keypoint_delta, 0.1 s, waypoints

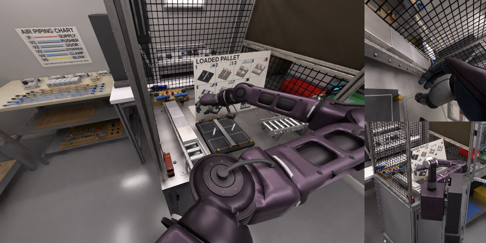R 94 354 447, -14 93 33, -90 -25 34, 15, tips 13 25 104, 20 53 105, 5 53 105, -9 33 56, -18 33 50. Base. Head -60 43. Camera 447, 0 68 73, 100 0 0

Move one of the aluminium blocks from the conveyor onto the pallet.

R500490500504502498495499501t500499500i500500500m500500500r500500499l500499499 B500500501 E502500
